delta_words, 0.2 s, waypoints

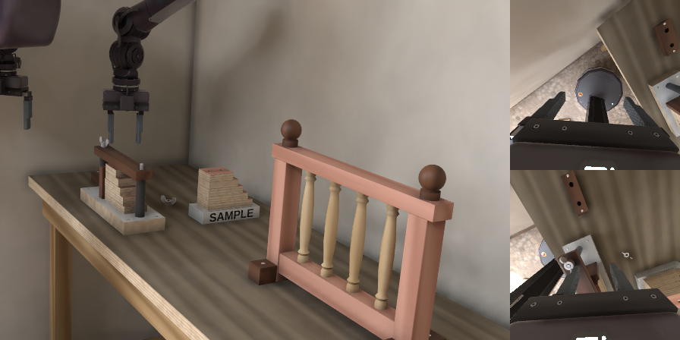R -301 374 1740, 0 100 0, 97 0 26, 56. L -612 361 1768, 1 100 0, 99 -1 -12, 110. Base. Camera 540, 2 24 97, 100 -7 0

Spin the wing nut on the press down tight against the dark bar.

R left 14 near 11 ccw 6 open 1 L near 1 tipaway 0 B500500500
